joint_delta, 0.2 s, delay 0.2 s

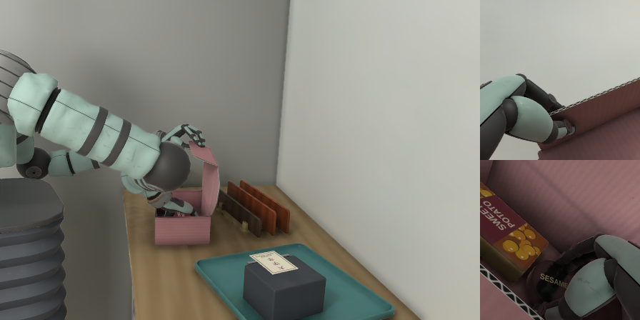R joints 62 26 -87 94 48 -95 144, 463 -20 867, 10 12 -99, 95 -29 6, 49, tips 13 8 105, 18 70 106, 4 69 105. L joints 22 15 -9 89 121 -38 -58, 550 77 1068, 48 -80 -37, -42 16 -89, 0, tips 13 -34 105, 18 -44 106, 4 -45 105. Torso joints 340. Base. Camera -22 -1098 1371, 50 83 -25, 86 -50 5

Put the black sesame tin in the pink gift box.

R500499500500502498500505t500497500i500503500m500503500 L498502500503501499502502t500502500i500497500m500497500 B500500500
